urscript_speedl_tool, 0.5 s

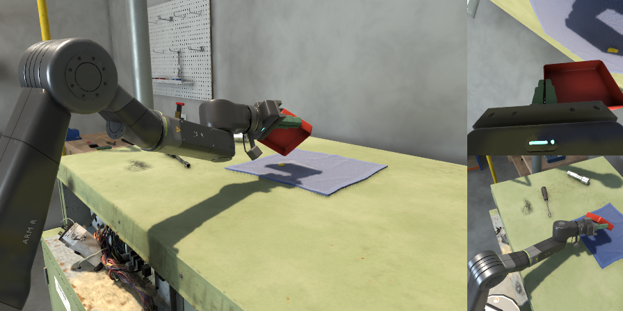R 156 147 905, 87 13 47, -44 63 64, 2. Camera 1437, 0 25 97, 100 1 0

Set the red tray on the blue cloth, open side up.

speedl(in_tool([-0.031, -0.031, -0.010, -0.28, -0.05, -1.27]), a=5)
rq_move(254)
